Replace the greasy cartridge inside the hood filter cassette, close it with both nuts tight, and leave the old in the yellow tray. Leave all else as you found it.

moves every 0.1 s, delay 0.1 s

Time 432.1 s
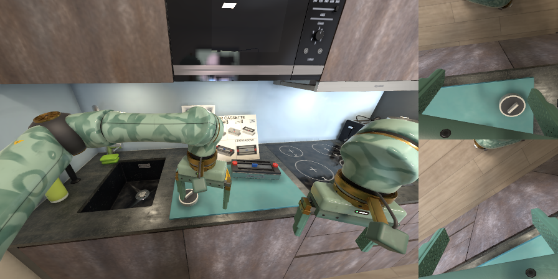C526 R560579296500600500403500525110e620531255 L492581320499600500403499524110e420529319

hold
R499500499
R498500499500501501500
R495500498499501503500
R492501496498502505500e501501500 L500499499
R489502495496504507500e501500499
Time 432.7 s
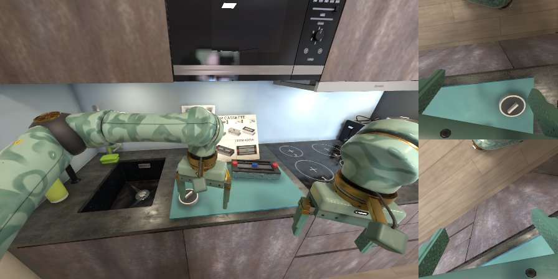C526 R558580295497600499403497526110e620532255 L492581320499600500403499524110e420529319

R485502494496505509500e501500499
R481502493495506511500e502501499
R478501491493508513500e503501498
R474498491491511516500e502503498
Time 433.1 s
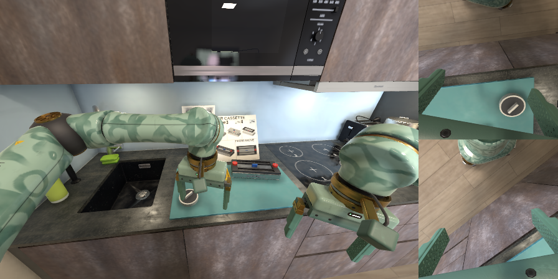C526 R553581294486599495406488532110e620532255 L493582320499600500403499524110e421529319

R470495491490513518500e502504498
R467492491488515519500e503505498
R465487492486517521500e504504496
R463482494484520523500e502504497
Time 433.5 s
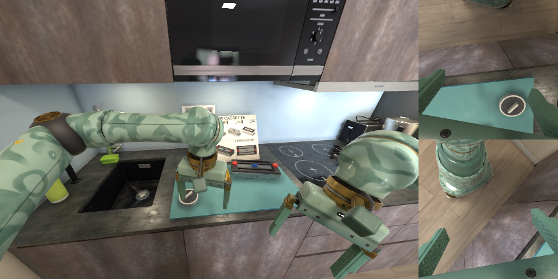C526 R539578289457589485421471554110e621533254 L492581320499600500403499524110e421528319

R462476498481522524500e504505496
R463471502478525525500e503506497
R465466509475528526500e502505497
R469462517472530526500e502504497
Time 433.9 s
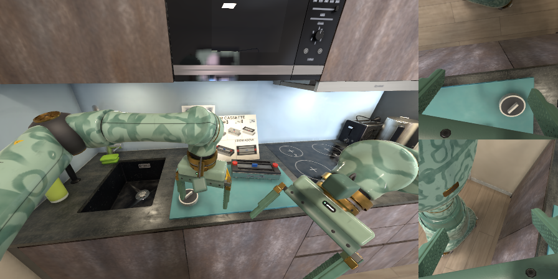C526 R525570289429568482450468580110e621534253 L493581320499600500403499524110e421528319

R475460525469531526500e503506497
R482461533466533526500e503507497
R491464542463534526500e502505497
R501470550460535526500e502505497
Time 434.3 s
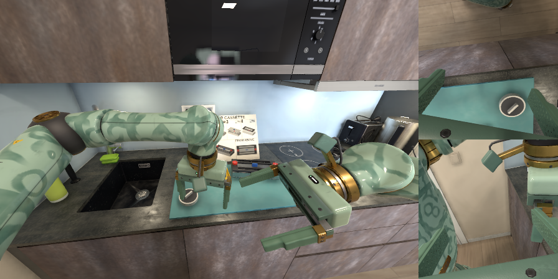C526 R514554299405532498498499600110e622535252 L492581320499600500403499524110e421528319

R510480554458536526500e502505497
R520493557456537525500
R529505558454537524500
R536518553453536523500
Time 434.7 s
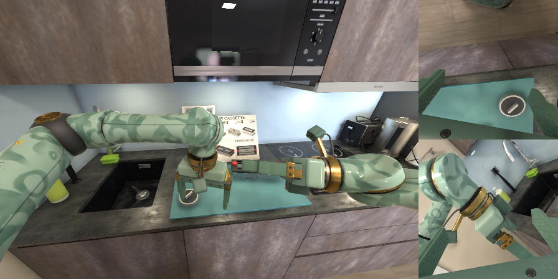C526 R519546324410506542535568565110e623539252 L493582320499600500403499524110e421529319

R540530545453536522500
R542541535454536520500e502506498
R541549523455535517500e501505499
R539553510456533514500e500503500
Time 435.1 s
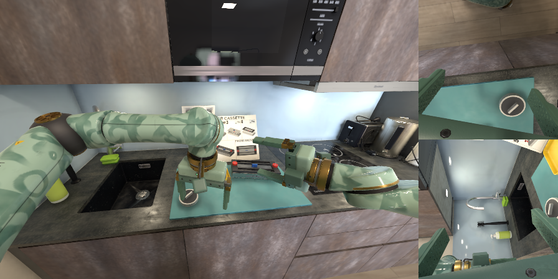C526 R534557340433517572525597500110e624539251 L493581320499600500403499524110e421529319

R534552498458531510500e499501502
R528552486460529507500e498500504
R521547476462525504500e497498505
R516540468465521501500e495498507
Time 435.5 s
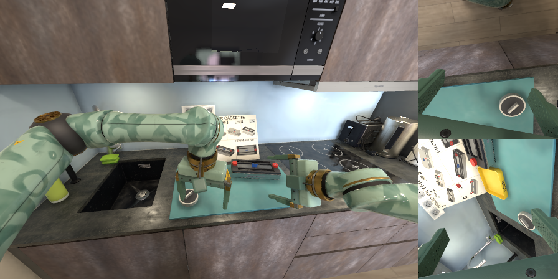C526 R549581340463558572489575434110e623540252 L493581320499600500403499524110e420529319

R512533463468518498500e495497508
R509527460470515496500e496498508
R507520459473511494500e494497509
R505514460476508493500e495497508
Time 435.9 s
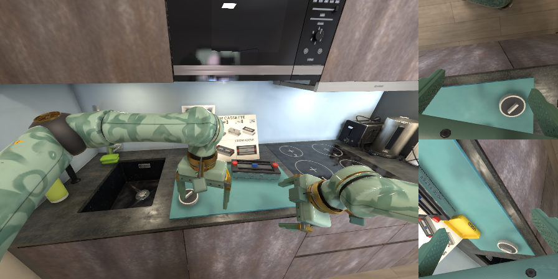C526 R553593327477583550472544414110e622540253 L492581320499600500403499524110e421529319

R505509461478506492500e495497508
R505506464480505492500e495497508
R505502468483503493500e496496506
R505500472486502494500e497497504
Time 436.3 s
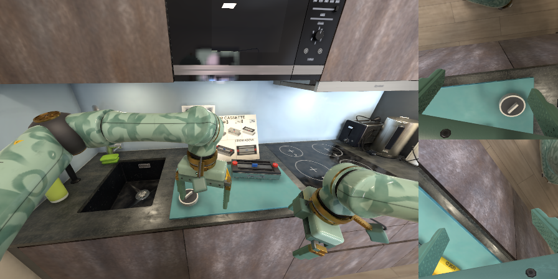C526 R556599309490598520465515407110e620538256 L493581320499600500403499524110e421529319

R504499476488501494500e495498506
R503498481490500495500e495498506
R503499485492500496500e497499504
R503499490495500497500e497498503
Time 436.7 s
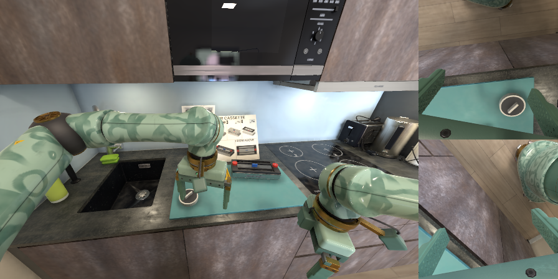C526 R557599300498600504465503406110e619538258 L493581320499600500403499524110e421529319

R501499494497499498500e500499501
R500499497e498500502
Re499500501
hold
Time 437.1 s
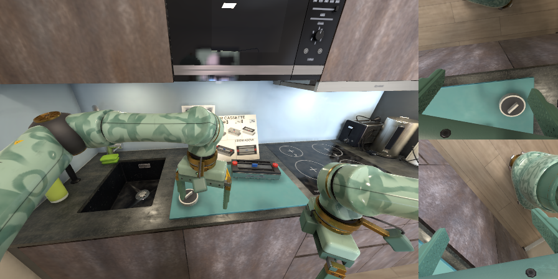C526 R558598298500600500466500406110e619538258 L493581320499600500403499524110e420529319

hold
R500499499
B501499501
B503497502
B505493504
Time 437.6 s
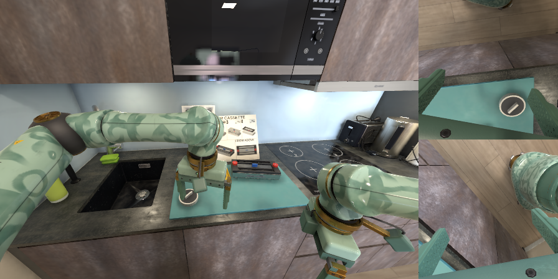C526 R558598298500600500466500406110e619538258 L493581320499600500403499524110e421529319

B508490506
B511487508
B513485509
B515482511
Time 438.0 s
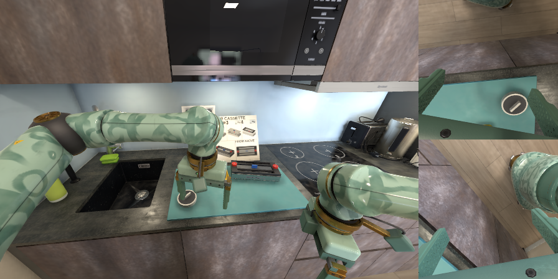C526 R558598298500600500466500406110e620538259 L493581320499600500403499524110e421529320

B518480512
B520477514
B522475515
L500500500 B523473517
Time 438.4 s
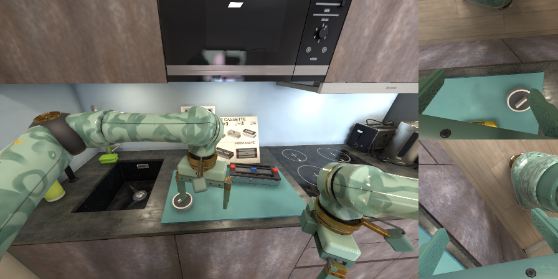C526 R558598298500600500466500406110e620538260 L493581320499600500403499524110e422529320

B525471518
B526469519
B528468519
B528468520
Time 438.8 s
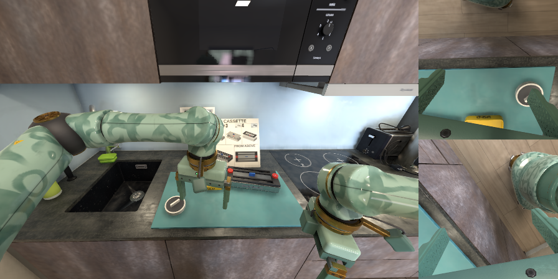C526 R558598298500600500466500406110e621538260 L492581320499600500403499524110e422529320

B529467520
B529466521
B530466521
B530466520
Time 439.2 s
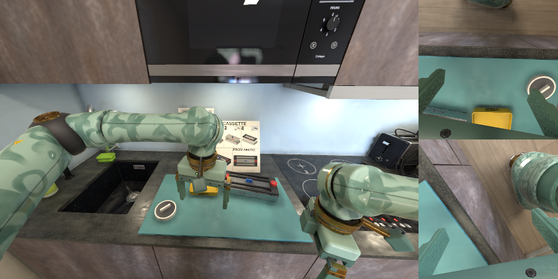C526 R558598298500600500466500406110e621538260 L492581320499600500403499524110e422529320

B529466520
B528467520
B528468520
B527469519
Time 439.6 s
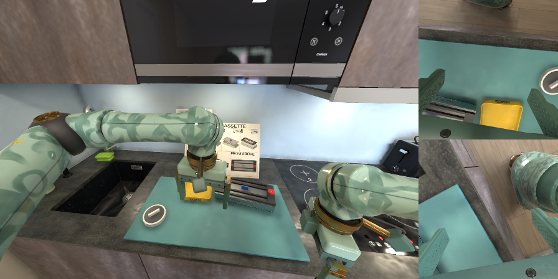C526 R558598298500600500466500406110e620538260 L492581320499600500403499524110e421529320

B526470518
B524472517
B522474516
B520476515
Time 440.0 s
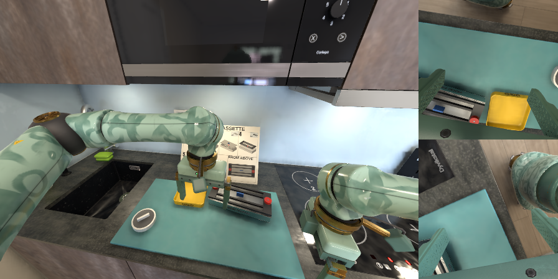C526 R558598298500600500466500406110e619538258 L492581320499600500403499524110e420529319

B518479513
B516481511
B514483510
B512486509
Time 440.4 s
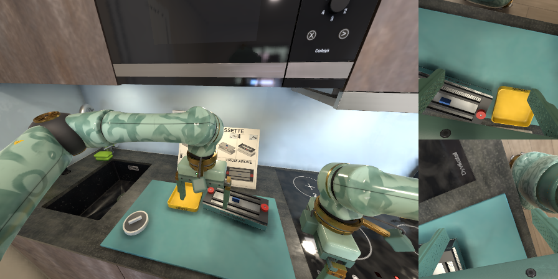C526 R558598298500600500466500406110e619538258 L492581320499600500403499524110e420529319

B510489507
B507492504
B504495503
hold
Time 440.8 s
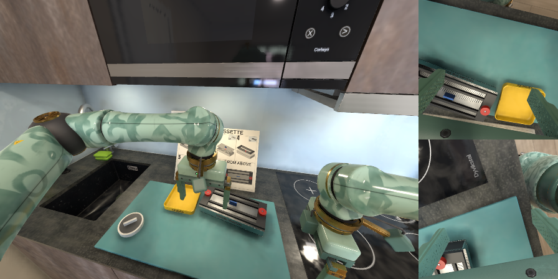C526 R558598298500600500466500406110e619538258 L492581320499600500403499524110e420529319

hold
hold
hold
hold
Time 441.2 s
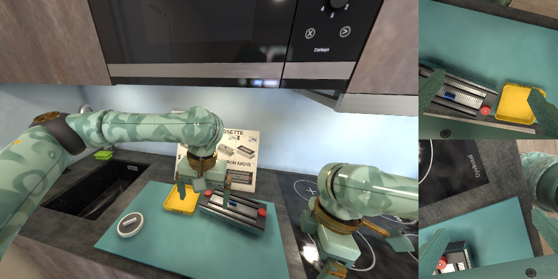C526 R558598298500600500466500406110e619538258 L492581320499600500403499524110e421529319

hold
hold
R497500506500500500460 L500503506500508500460
R495500515500500500460 L500507514500518500460
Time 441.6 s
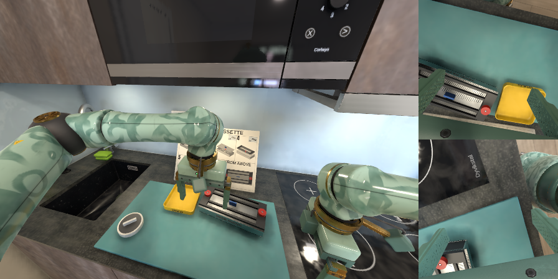C526 R557598299500600500466500406098e618538259 L492582321499600500404499528089e420530320

R491500524500500500460 L500513524500529500460
R488501531500499500476 L500516531500536500476
R486501537 L501518534500541499500
R485501540 L501518535501543499500e507535503
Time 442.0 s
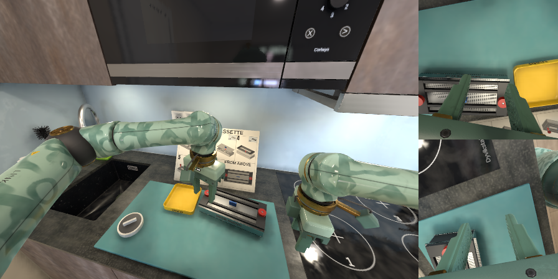C526 R553599311500600499466499406046e611538268 L493588333499600499429500570046e422540321

R485500540 L500519535501543500500e510535502
R486500537 L500519534501543500500
R488502532 L501518532501541499500
R490504528 L501518530501538499500
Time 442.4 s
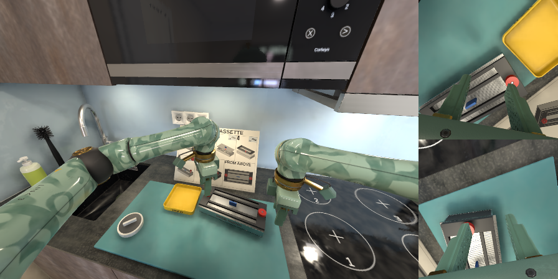C526 R548599325500600499466499406046e603539275 L493595345499600499476501597046e426551322

R492508523 L500518526501532500500
R493511518 L500517521502526500500
R495512513 L501516516502520500500
R497511508501499499500 L501515511501515499500
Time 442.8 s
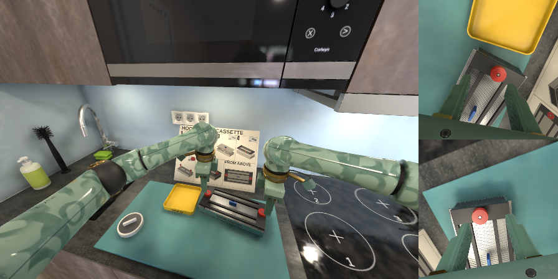C526 R544604334500600499466499406046e594543282 L493603356499600499523501597046e432562321

R498509505 L501511508501510499500
R498506504501500500500 L500508505501506500500
L500504502501503500500
L500501500
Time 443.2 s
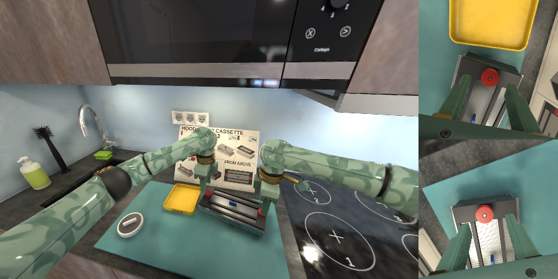C526 R544607336500600500467500406046e593545283 L494607359500600500533500594046e434565320

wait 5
L500499499
hold
hold
R501508502 L503508500
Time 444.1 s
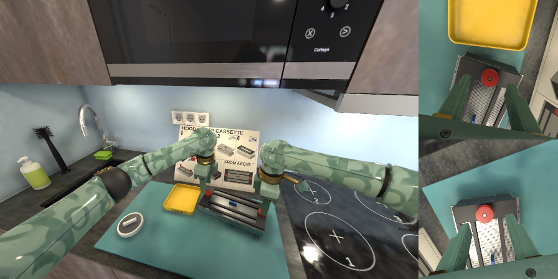C526 R544607336500600500467500406046e593545283 L494607359500600500533500594046e434565320

R502516503 L505516501
R502520503 L504520501
R501519502 L501519500
R500515500 L500515499e502513496
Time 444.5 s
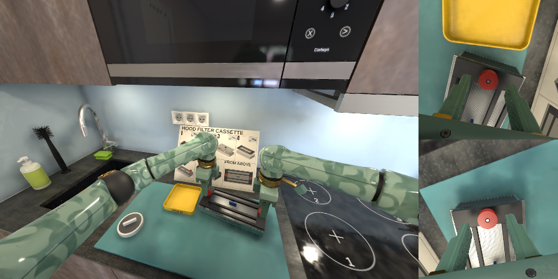C526 R544613337500600500467500406046e592549283 L495613359500600500533500594046e435568319

R500510499 L500510499
hold
L500501500
hold
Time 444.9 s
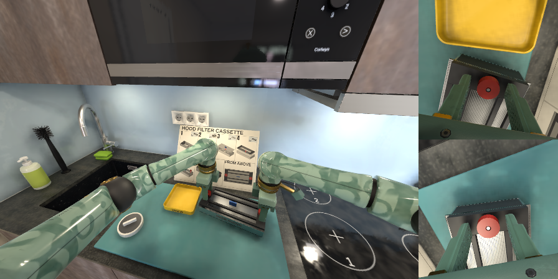C526 R544617337500600500467500406046e592552283 L495617359500600500534500594046e436572318

R500500499500500500468 L500500499500500500468
hold
hold
hold
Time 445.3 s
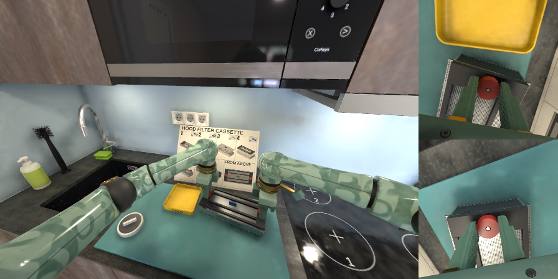C526 R545617337500600500467500406026e592552283 L495617359500600500534500594026e436572318

R500500500500489500500 L500499499500490500500
R500500500500470500500 L500499499500472500500
R499499500500456500500 L500499500500458500500
R499499500499451501500 L500499500499454500500
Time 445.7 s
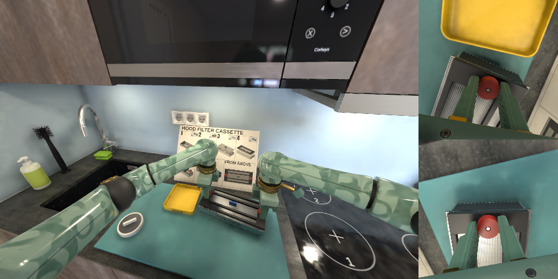C526 R545617337500600500494500400026e592554282 L495617359500600500508500600026e435570319

R499499500499450501500 L500499500499454500500
R499499499499450500500 L500499499499453500500
R499499499499450500500 L500499499500453500500
R499499500499450500500 L500499499499454500500
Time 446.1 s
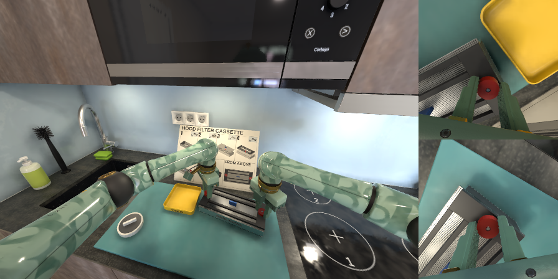C526 R545617337500600501561500421026e592559282 L495617359499600501443499582026e434567320

R499499500499451500500 L500499499499454499500
R499499500499451500500 L501499500499453499500e499496501
R499499499499450500500 L501499499499454499500
R499499500499450500500 L501499499500454499500
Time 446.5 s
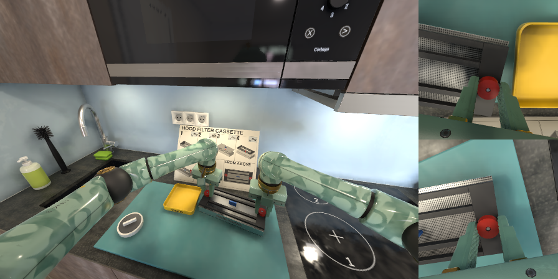C526 R545617337500600500598500481026e591563281 L495617359499600500404499528026e434565320

R499499500499451500500 L501499499500454499500
R498499500500451500500 L501499499500454499500
R498499500500461500500 L501499499499464499500
R498499500500480500500 L500499499500482499500
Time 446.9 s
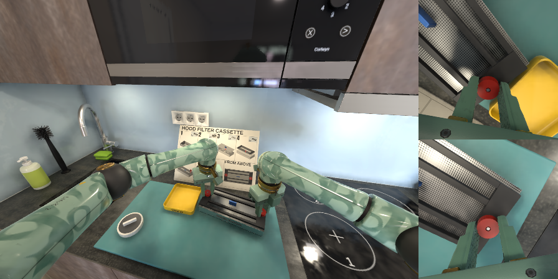C526 R545617337500600500590500543026e590566281 L495617359499600501404499470026e434562321

L501499499500495499500
L501499499
hold
R498499499500500500512 L501499499500500500512
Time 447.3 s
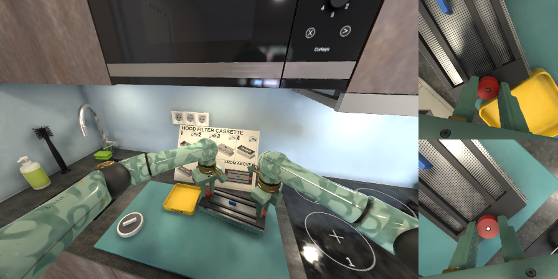C526 R545617337500600500581500558026e590567281 L495617359499600500411500455026e434561321

hold
hold
hold
R500499500500513500500 L499500499500512499500
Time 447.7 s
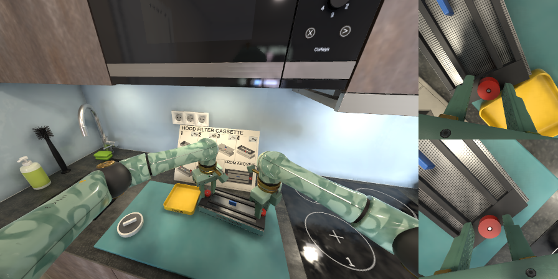C526 R544617337500600500581500558038e590567281 L495617359499600500411500455038e434561321

R500499499501534500500 L499500499500533499500
R500500499501549500500 L499500500501548500500
R501500499501554500500 L500499500501553500500
R501499499501555500500 L500499500501554500500
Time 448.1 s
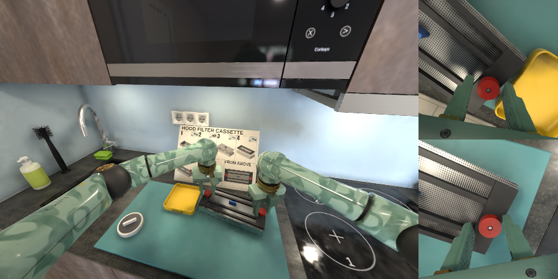C526 R544617337500600500600500501038e591563281 L495617359500600500401500513038e434564320

R501499499501555500500 L500500500500554500500
R500500499501555500500 L500499499501554500500
R500500500501554500500 L500500499501553500500
R500499499500554500500 L499500500501554500500e503511497
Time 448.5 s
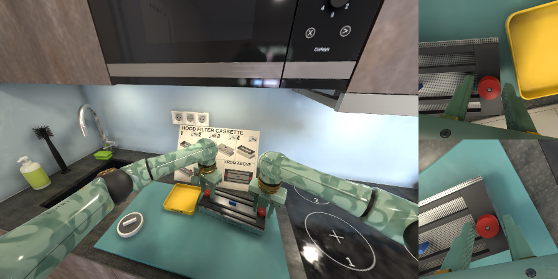C526 R545617337500600500577500436038e592560281 L495617359500600500432500573038e434566320

R500499499500555500500 L499500500500554500500
R500500499501555500500 L500500500501553500500
R500499499501555499500 L500499499501553500500
R500499499500555500500 L500499499501553500500
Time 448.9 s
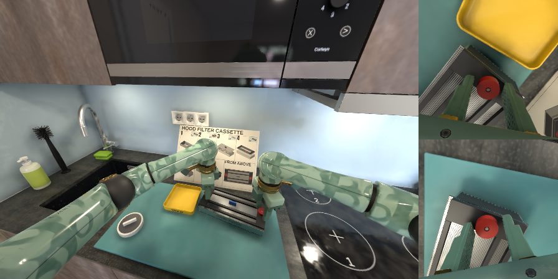C526 R545617337500600500498500400038e592554282 L495617359500600500513500599038e436571318

R500499500501554500500 L500499499501553500500
R500500499501554500500 L500500500501554500500
R500500499500554500500 L500500500501554500500
R500499499500555500500 L500500499501553500500
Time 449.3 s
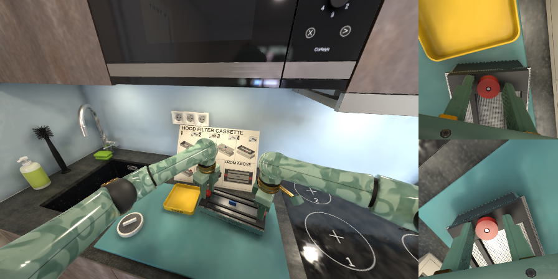C526 R544617337500600500428500431038e592550283 L495617359500600500579500561038e437573318

R500499499501555499500 L499500499501553500500
R501499499501555499500e497484502 L500499500500554500500e505508496
R501500499501554500500 L500499500500554500500
R500499499501554500500 L500500499501553500500
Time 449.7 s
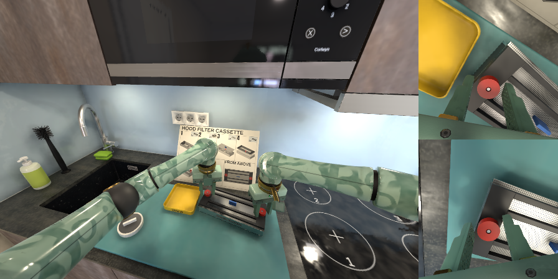C526 R545617337500600500400500504038e591544284 L495617359500600499599500487038e439576316

R500499499500555500500 L499500500501553500500
R500499500500555499500 L500500499501554500500
R500500500501555499500 L500500499501554500500
R500499499501543500500 L500499500501542500500
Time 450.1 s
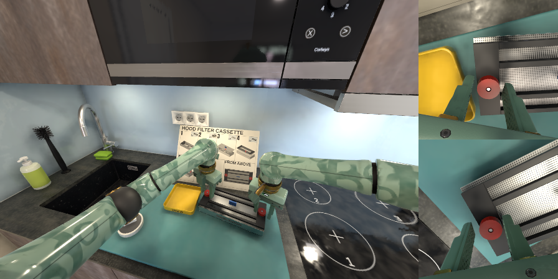C526 R544617337500600500426500567038e589540284 L495617359500600500569500427038e440578315

R500499499501521500500 L499499500500521500500
R500499499500506500500
hold
R500500500500499500476 L500500500500499500476
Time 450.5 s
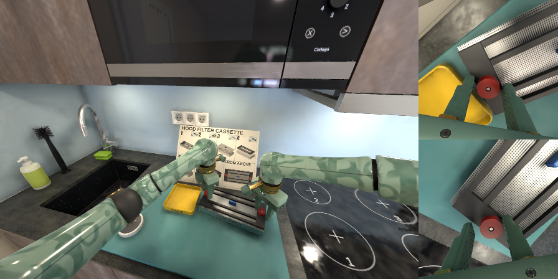C526 R545617337500600500449500586038e589537284 L495617359500600500546500411038e440579315

hold
hold
L500499499
hold
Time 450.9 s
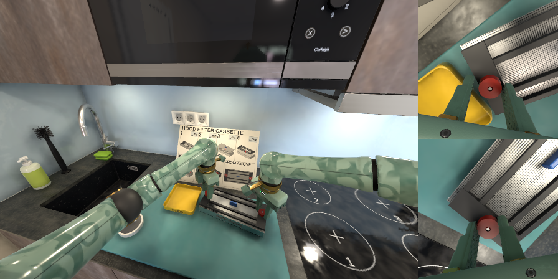C526 R544617338500600500448500586026e589537284 L495617359500600500546500411026e440579315

hold
R500500499500488500500 L499499500500488500500
R500500499499466500500 L499499500500466500500e499498501
R500500499499449500500 L499499500500449500500
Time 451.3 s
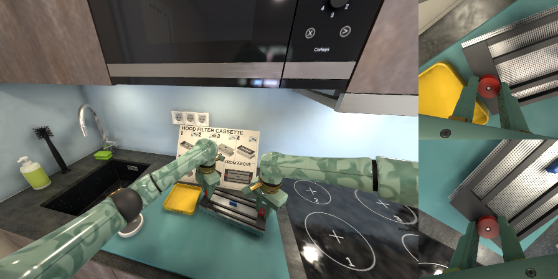C526 R544617338500600500431500572026e589539284 L495617359500600500564500423026e440579315

R500499499499443501500 L499499500500443500500
R500499499498443501500 L499499500499442500500
R500499499498443500500 L499499500499443500500
R501499500499443500500e502510499 L499499500499443500500
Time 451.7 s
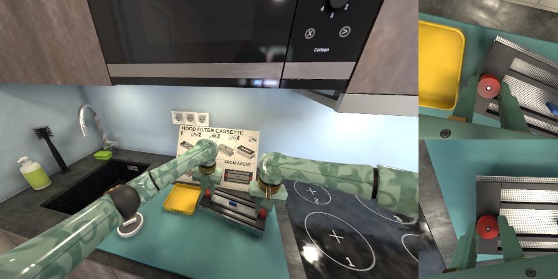C526 R544617337500600500400500509026e591544284 L495618359500600500599500484026e438577316

R501499500499443500500 L498499500499442500500
R500499500499443500500 L498499500499442500500e497495503
R500499499499443500500 L498499500499442501500
R501499499499444500500 L498499500499442501500
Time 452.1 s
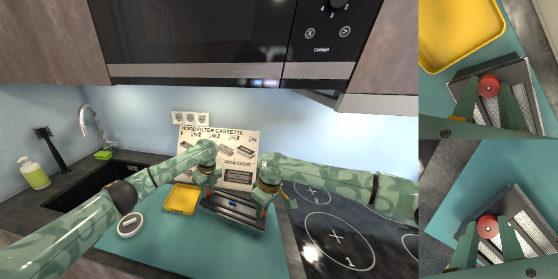C526 R544617338500600501427501432026e591548283 L496617359501600500578499563026e437574317

R501499499498443500500 L498499500499443501500
R500499499498443500500 L498499500499443501500
R500499499499443500500 L498499500499443501500
R500499499499443500500 L498499499499442500500
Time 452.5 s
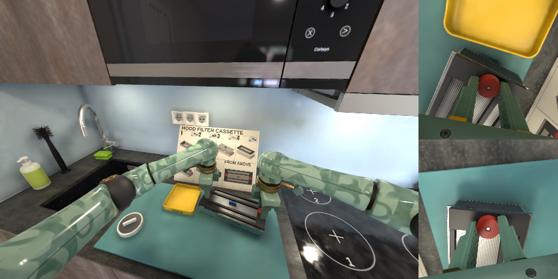C526 R544617337500600501511501401026e592555282 L495617359500600501496499600026e435570319

R500499500499443500500 L498499499499442500500e498494502
R500499499499443499500 L499499499499442500500
R500499499499443499500e497505501 L499499499498443500500
R499499499499443499500 L500499499498443499500
